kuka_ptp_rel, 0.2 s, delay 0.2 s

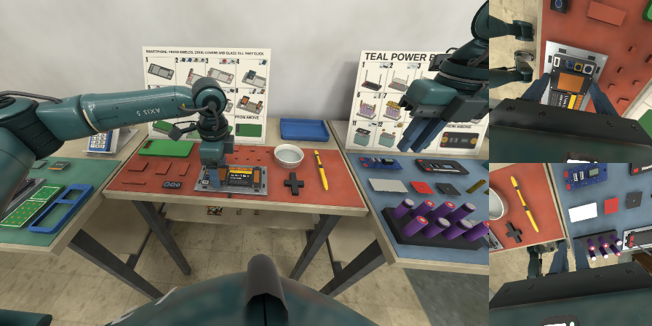R joints 104 60 -82 101 -78 108 -137, 434 -308 162, -1 0 -100, 0 -100 0, 15. L joints 91 32 -89 99 -89 91 -23, 456 104 30, 0 0 -100, 100 -1 0, 77. Torso joints 307. Base. Camera 112 7 388, 73 6 -68, 8 -100 0

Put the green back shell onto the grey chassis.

L: PTP_REL {A1 0.09, A2 3.48, A3 0.29, A4 -3.09, A5 -0.09, A6 0.58, A7 -6.55}
L: GRIP(91.4)
